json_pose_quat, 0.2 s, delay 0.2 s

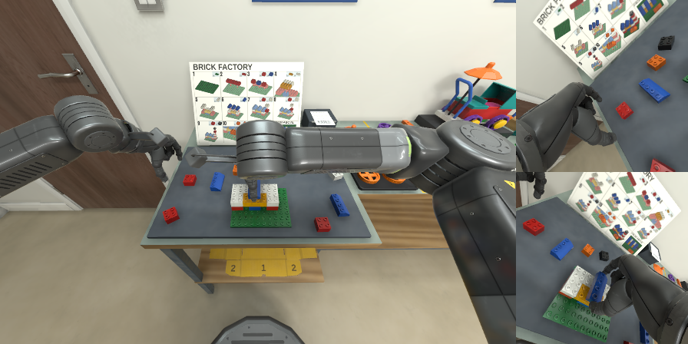R 473 11 90, 0 0 -100, 100 0 0, 39, tips 15 10 125, 15 83 126, 6 45 63, -10 43 56, -22 42 51. L 544 249 88, 0 0 -100, -99 17 0, 49, tips 15 -3 125, 15 -90 125, 6 -44 74, -10 -40 66, -21 -39 60. Base. Head 0 34. Camera 184 1 436, 70 0 -72, 0 -100 0
{"right": {"position": [0.473, 0.011, 0.090], "rotation": [0.001, 0.708, 0.706, -0.001], "gripper": 0.039, "thumb": [0.015, 0.010, 0.125], "index": [0.015, 0.083, 0.126], "middle": [0.006, 0.045, 0.063], "ring": [-0.010, 0.043, 0.056], "little": [-0.022, 0.042, 0.051]}, "left": {"position": [0.544, 0.249, 0.088], "rotation": [0.000, 0.646, -0.763, 0.000], "gripper": 0.049, "thumb": [0.015, -0.003, 0.125], "index": [0.015, -0.090, 0.125], "middle": [0.006, -0.044, 0.074], "ring": [-0.010, -0.040, 0.066], "little": [-0.021, -0.039, 0.060]}, "base": [0.000, 0.000, 0.000], "head": [-0.002, 0.595]}

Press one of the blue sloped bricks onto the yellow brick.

{"right": {"position": [0.473, 0.010, 0.075], "gripper": 0.024, "thumb": [0.016, 0.025, 0.123], "index": [0.016, 0.068, 0.124], "little": [-0.021, 0.042, 0.051]}, "left": {"ring": [-0.010, -0.040, 0.065]}}
